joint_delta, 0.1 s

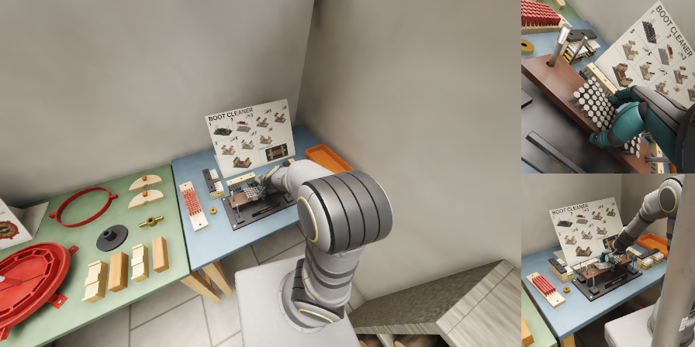R joints -58 5 -58 135 60 12 -66, 440 41 73, 0 1 -100, 98 20 0, 49, tips 13 9 105, 20 70 105, 6 70 105. Torso joints 506. Base. Camera 17 140 658, 66 -16 -74, -23 -97 0

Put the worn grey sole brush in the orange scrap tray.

R439461446495289496696485t502531493i499484498m499483497 B500500500
